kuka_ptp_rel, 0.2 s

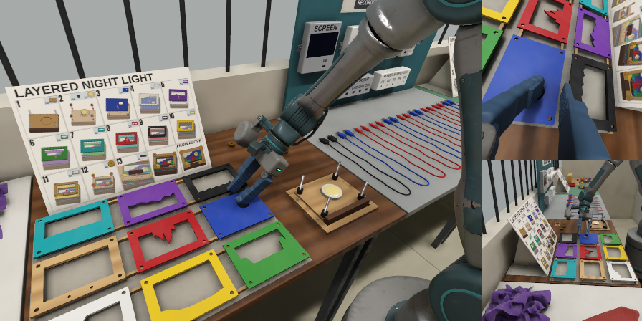R joints -16 23 123 61 45 43, 442 276 34, -5 62 -78, 97 21 10, 32. Torso joints 30. Base. Camera -65 399 503, 78 -21 -59, -22 -97 5

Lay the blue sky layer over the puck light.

PTP_REL {A1 -0.02, A2 0.88, A3 0.18, A4 0.98, A5 -0.52, A6 -1.35}
